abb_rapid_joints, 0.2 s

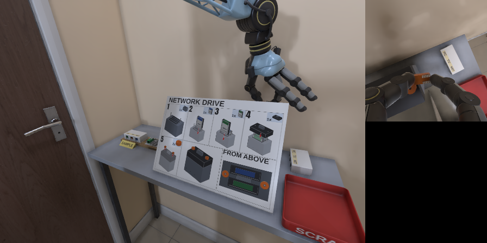R joints 6 62 -47 66 49 50 72, 883 -456 238, 26 -21 -94, -59 -81 2, 26, tips 0 -32 176, 30 126 155, 0 16 179, -30 126 156. Torso joints 615. Camera 230 -401 412, 85 37 -37, 37 -93 -8
MoveAbsJ [5.5,62.4,-46.6,65.9,49.2,49.7,71.9], vmax, fine, tool0;
g_MoveTo 25.6;
Set_thumb [0.0,-32.4,176.0];
Set_index [30.3,126.3,155.2];
Set_middle [0.0,16.5,179.0];
Set_ring [-30.3,126.0,155.7];
Set_torso [615.1];

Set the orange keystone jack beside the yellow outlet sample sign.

MoveAbsJ [0.1,58.9,-48.6,70.3,45.9,50.5,69.1], vmax, fine, tool0;
g_MoveTo 10.8;
Set_thumb [0.0,-17.6,172.4];
Set_middle [0.0,-2.9,171.4];
Set_ring [-30.3,126.0,155.8];
